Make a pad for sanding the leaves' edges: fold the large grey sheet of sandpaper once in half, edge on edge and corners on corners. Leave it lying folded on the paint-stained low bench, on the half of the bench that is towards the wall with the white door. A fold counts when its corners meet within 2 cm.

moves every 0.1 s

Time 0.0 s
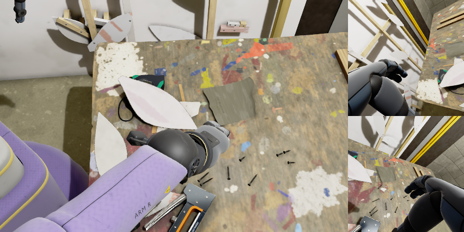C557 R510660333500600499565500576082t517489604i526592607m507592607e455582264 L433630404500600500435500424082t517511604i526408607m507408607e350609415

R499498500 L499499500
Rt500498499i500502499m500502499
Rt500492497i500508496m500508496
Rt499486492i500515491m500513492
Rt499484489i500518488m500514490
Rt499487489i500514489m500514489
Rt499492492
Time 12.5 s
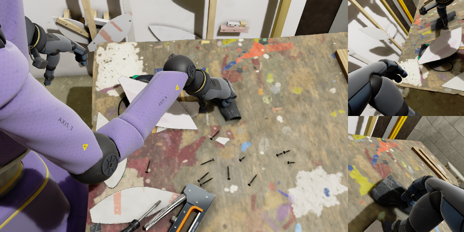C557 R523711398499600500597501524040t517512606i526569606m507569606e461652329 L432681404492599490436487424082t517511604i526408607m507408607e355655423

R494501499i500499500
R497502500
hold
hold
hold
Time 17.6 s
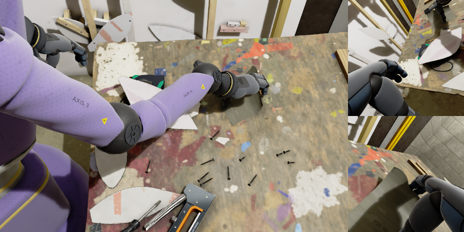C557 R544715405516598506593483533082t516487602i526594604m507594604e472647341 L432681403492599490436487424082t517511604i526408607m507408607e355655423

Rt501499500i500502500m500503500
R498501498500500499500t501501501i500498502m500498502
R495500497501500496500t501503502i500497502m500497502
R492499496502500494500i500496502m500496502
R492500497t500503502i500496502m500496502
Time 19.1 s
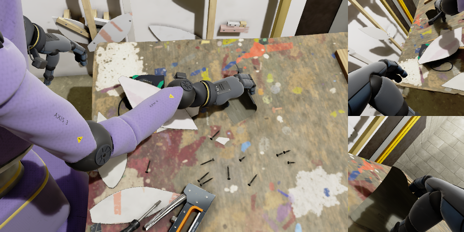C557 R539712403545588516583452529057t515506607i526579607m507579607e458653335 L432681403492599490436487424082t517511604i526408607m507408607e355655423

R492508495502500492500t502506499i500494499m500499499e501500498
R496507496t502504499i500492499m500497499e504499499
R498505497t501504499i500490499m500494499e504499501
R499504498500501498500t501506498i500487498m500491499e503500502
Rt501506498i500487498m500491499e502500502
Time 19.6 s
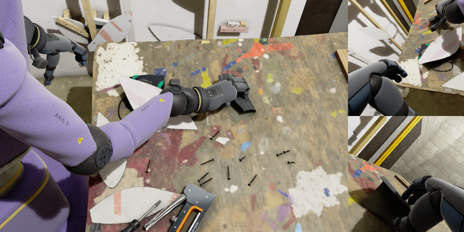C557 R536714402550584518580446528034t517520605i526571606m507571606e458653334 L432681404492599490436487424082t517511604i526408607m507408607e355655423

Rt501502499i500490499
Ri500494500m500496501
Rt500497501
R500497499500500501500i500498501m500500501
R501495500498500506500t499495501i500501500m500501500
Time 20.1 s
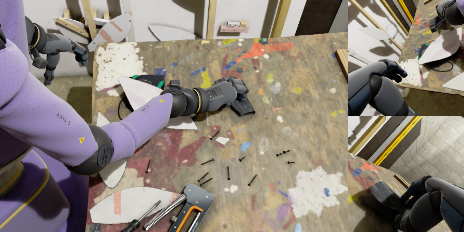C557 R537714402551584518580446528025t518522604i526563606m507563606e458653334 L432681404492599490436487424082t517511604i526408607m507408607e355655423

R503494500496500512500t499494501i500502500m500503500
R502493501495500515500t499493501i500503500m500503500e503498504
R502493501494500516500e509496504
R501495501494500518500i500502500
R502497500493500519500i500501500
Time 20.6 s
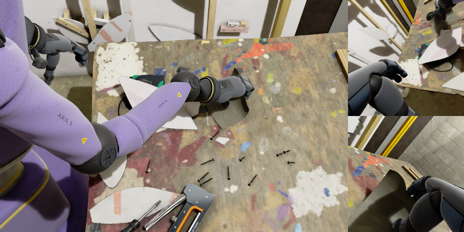C557 R538712402526596509591472531035t516515606i526566606m507566606e462652334 L432681404492599490436487424082t517511604i526408607m507408607e355655423

R502498501493499519500
R501500501494499518500
R502499501494500518500
R502499501494500517500
R502498501496500510500
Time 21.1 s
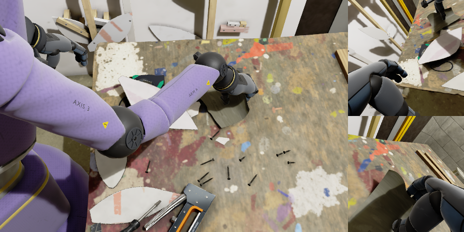C557 R538713403493600497594507533036t516514606i526566606m507566606e473646340 L432681404492599490436487424082t517511604i526408607m507408607e355655423

hold
hold
hold
R499498499501500499500t500499500i500501500m500501500
R498496499503500494500t500487500i500513500m500513500
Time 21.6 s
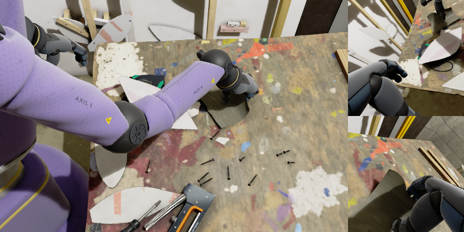C557 R538713403492600497594509533037t516514606i526567606m507567606e474645340 L432681404492599490436487424082t517511604i526408607m507408607e355655423

R497493499504499488500t501476499i500525500m500524500
R496492499505498485500t501472495i500529497m500527497
R496492498506498484500m500521497
R495492498506498485500t500488495
R495493498506498487500t501495498
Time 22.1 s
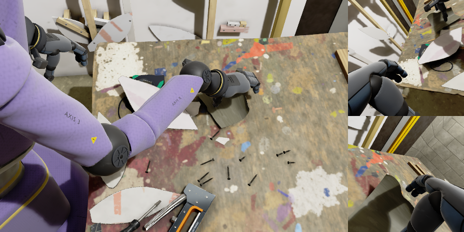C557 R537709402518598507591481536082t517485601i526597604m507597604e466650332 L432681403492599490436487424082t517511604i526408607m507408607e355655423

R496494498505499488500
R495496497503499491500
R494499498502499495500
R496502498
R497506498t499500500
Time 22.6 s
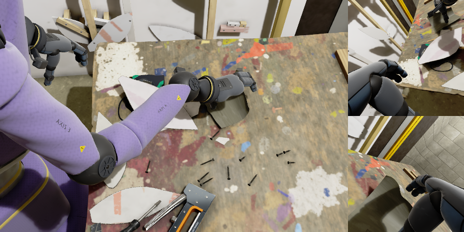C557 R536709401528595512588469536082t518484601i526597604m507597604e460653329 L432681404492599490436487424082t517511604i526408607m507408607e355655423

R498508499
R499509500
R499508500
R499504500
hold
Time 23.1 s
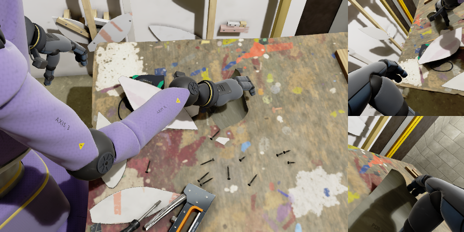C557 R535713401528595512588470536082t517483601i526597604m507597604e459653331 L432681403492599490436487424082t517511604i526408607m507408607e355655423

hold
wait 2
R499500499500500498500t500505503i500495503m500495503
R498499498501500496500t500506503
R498500498501500495500i500495502m500495502
R499500498501500496500t500508503i500494501m500494501
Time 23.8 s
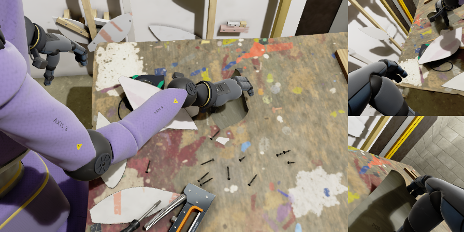C557 R535713401531594513587466536082t517485603i526593606m507593606e458653331 L432681404492599490436487424082t517511604i526408607m507408607e355655423

R499501499t500506502i500498500m500499500
Rt500511504i500495502m500497501
Rt500515504i500492501m500496501
Rt501517504i500491501
hold
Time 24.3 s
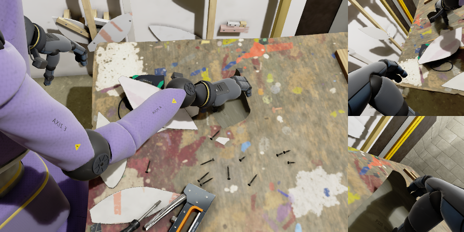C557 R535712402532594513587466536077t516493605i526586607m507586607e458653331 L432681404492599490436487424082t517511604i526408607m507408607e355655423

Rt501512503i500493500m500497500
R500502497501501497500
R496501496503501492500t501509501i500493500m500498500e491503499
R492500495505500487500t500509501i500494500m500499500e485505497
R490501494506500485500m500499500e485504497
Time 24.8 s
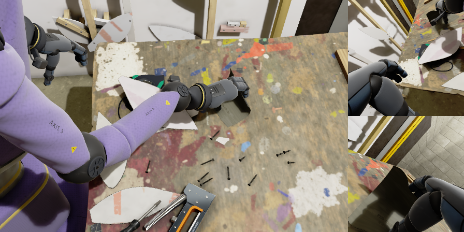C557 R534712401541590516583456534060t517504608i526580607m507580607e454655330 L432681404492599490436487424082t517511604i526408607m507408607e355655423

R490503495505500487500t500506500i500494500m500499500e492502497
R491505495503500492500t500505499i500494499m500499499e497501497
R494507496m500499499
R496506497500500499500t501502499i500494499m500499499
Rt501503498i500492499m500496499
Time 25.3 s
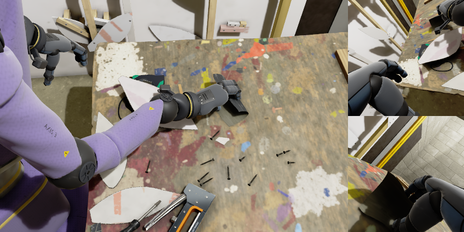C557 R530713399550584521578446531044t517516607i526576607m507576607e451655328 L432681404492599490436487424082t517511604i526408607m507408607e355655423

Rt501507497i500486498m500491499
Rt501506498m500491499
Rt500502499i500491499m500494500
Ri500495500m500497500
Rt499498501
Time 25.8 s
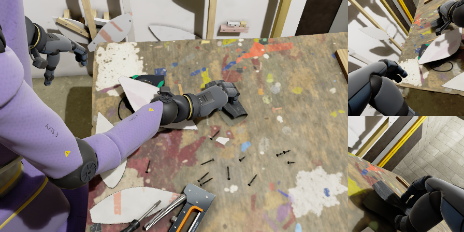C557 R530714399550584521578445532027t517522604i526564605m507564605e451655328 L432681404492599490436487424082t517511604i526408607m507408607e355655423

R499498499499500501500m500499501
R497494498497501506500t500497501i500500501m500501501
R495490498496501510500t500494501i500503501m500503501
R494489498495500513500t500493500i500505500m500505500
R493493497494500516500t500494500i500504500m500504500
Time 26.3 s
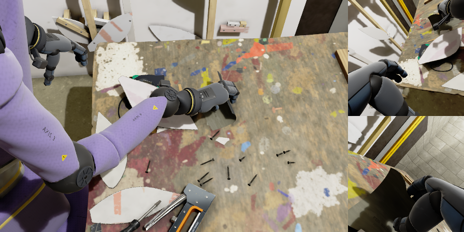C557 R529711398539591515584458533034t517516606i526566607m507566607e451655326 L432681404492599490436487424082t517511604i526408607m507408607e355655423

R493497498493499518500t500496500
R497500499492499519500
R500501500492500519500
R503501501493500519500
R503500502494500516500
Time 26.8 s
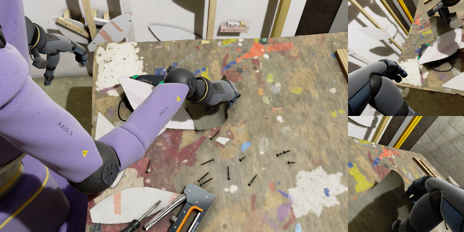C557 R527712398507600502593493537040t517512606i526568606m507568606e463651325 L432681404492599490436487424082t517511604i526408607m507408607e355655423

R502499501
hold
R499499500500500500500
R499498500
R500499501501502498500t500491500i500509500m500509500
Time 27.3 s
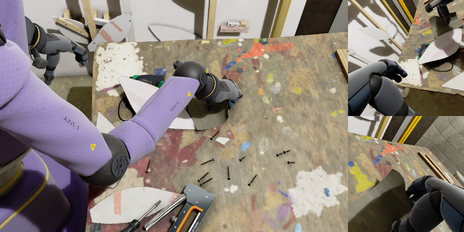C557 R527712398500600500593501537040t517512606i526568606m507568606e466650327 L432681404492599490436487424082t517511604i526408607m507408607e355655423

R501503503502506494500t500482500i500521500m500520500
R502505505503510490500t500472495i500528497m500525498
R503505505504512487500t500478495m500522497
R506504506504510488500
R512501507502505491500
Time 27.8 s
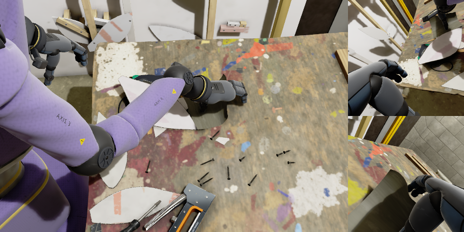C557 R531715401518598504596482521082t516484601i526596604m507596604e459653334 L432681404492599490436487424082t517511604i526408607m507408607e355655423

R521498508501502494500i500502499m500502499
R528498509501500496500t501500500
R531498511501500496500
R528498509500500496500
R519494506500500496500t501502501
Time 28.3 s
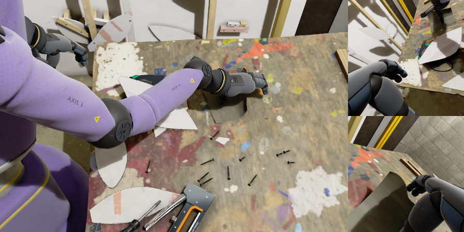C557 R545714406524597505595475520082t517482600i526598603m507598603e467648345 L432681404492599490436487424082t517511604i526408607m507408607e355655423

R508485502501500496500e507497499
R495479497501500496500
R477483491501500496500
R469490489501500497500
R480495493
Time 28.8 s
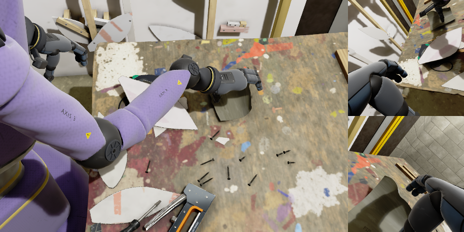C557 R538707403530595506593469520082t517483601i526598603m507598603e462652336 L432681403492599490436487424082t517511604i526408607m507408607e355655423

hold
hold
hold
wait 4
R500501502501500497500t500501501
R500504504501499494500t500504501i500497501m500498500
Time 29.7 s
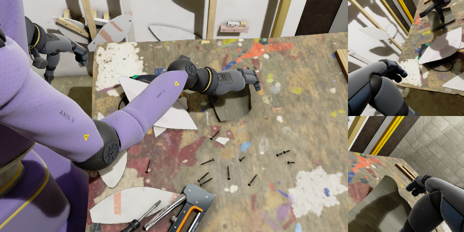C557 R538708404532595507593468519082t517483601i526598603m507598603e461652336 L432681404492599490436487424082t517511604i526408607m507408607e355655423

R499507504t500503501i500496502m500496502
R499508501t500503501i500498501m500499501
R499508500t500506502i500496501m500499500
R499506500t500499500i500501500m500501500
R499502500t500503501i500496501m500499501
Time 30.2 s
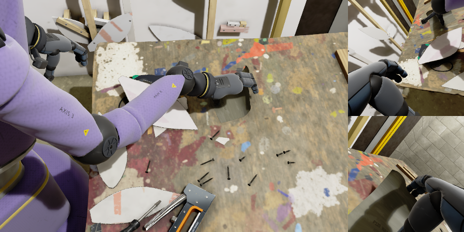C557 R538712405535593507591464520082t517488603i526594604m507594604e461652339 L432681404492599490436487424082t517511604i526408607m507408607e355655423

Rt500498500i500501500m500501500
Rt500504501i500496501m500499500
R499501499t500509503i500493502m500497501
Rt501510502i500492502m500496501
hold
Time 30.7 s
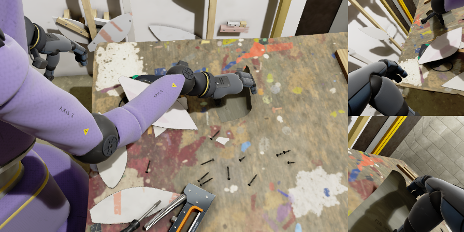C557 R538712405534594508591465520080t516493605i526590606m507590606e461652339 L432681404492599490436487424082t517511604i526408607m507408607e355655423

Rt501494498i500504499m500504499
Ri500505499m500505499
Rt501490497
Rt501490497
Rt501492497
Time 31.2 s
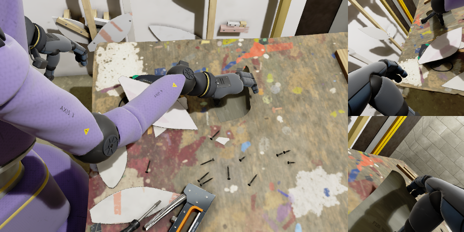C557 R538712405535594508591465520082t517486603i526594605m507594605e461652339 L432681404492599490436487424082t517511604i526408607m507408607e355655423

hold
hold
Rt500498499
Rt499500500
Rt500501500
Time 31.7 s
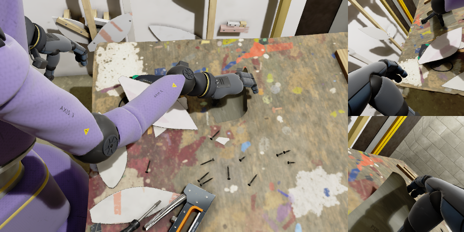C557 R538712405535594508591465520082t517482601i526594605m507594605e461652339 L432681404492599490436487424082t517511604i526408607m507408607e355655423

Rt500502501
Rt500503501
Rt500504502
Rt500506502i500498501m500498501
R498497498t500506502i500499500m500500501
R497492498t500504502
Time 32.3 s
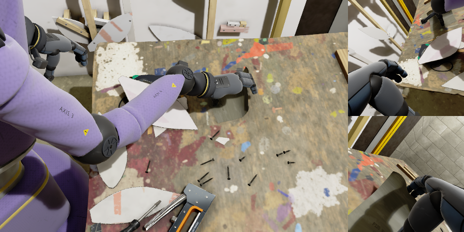C557 R537712405534594507591465520082t517487603i526593606m507593606e460652339 L432681404492599490436487424082t517511604i526408607m507408607e355655423

R500491499t500503501i500499500
R503495500t500507502i500496501m500498500
R503502500t500503501i500501500m500501500
R500506500501500499500t500504501i500497500m500499500
R498505500t500500501m500498500
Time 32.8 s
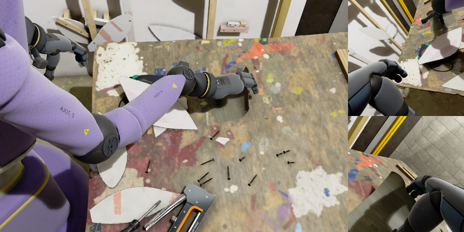C557 R538712405535593508591464520082t516491604i526592606m507592606e461652339 L432681404492599490436487424082t517511604i526408607m507408607e355655423

hold
hold
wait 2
Ri500500501
R499500499t502496499i500503500m500503500
R500490499t502494498i500504499m500504499
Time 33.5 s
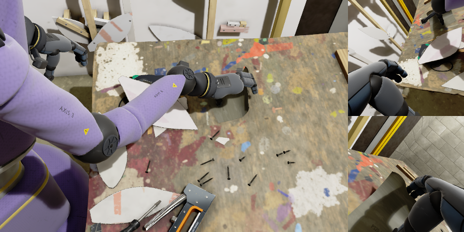C557 R538712405535593508591464520082t516490604i526591606m507591606e461652339 L432681404492599490436487424082t517511604i526408607m507408607e355655423

R500480499t503493497
R497483498t500497499
R493495498499500500500t499500500i500501500m500501500
R494507498
R497512500
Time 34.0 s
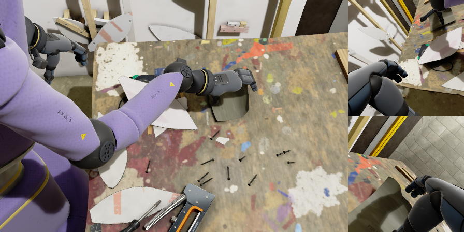C557 R537710404535593507591464520082t517486603i526594605m507594605e459653336 L432681404492599490436487424082t517511604i526408607m507408607e355655423

R499511500
R499507500
hold
Rt501501500
hold
